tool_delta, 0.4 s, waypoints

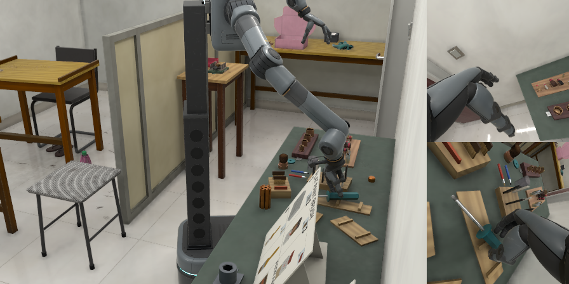R 439 837 1478, 34 89 -29, 0 31 95, 38, tips 17 20 123, 26 74 124, 6 74 124, -13 40 67. L 488 448 2261, -2 99 -16, -99 0 14, 96, tips 17 13 122, 29 -106 123, 6 -107 125, -18 -107 121. Base. Camera 885, -1 39 92, 100 1 0

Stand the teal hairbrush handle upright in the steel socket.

R503504510501500500500t500500500i500499500m500500500r500500499 L499501500
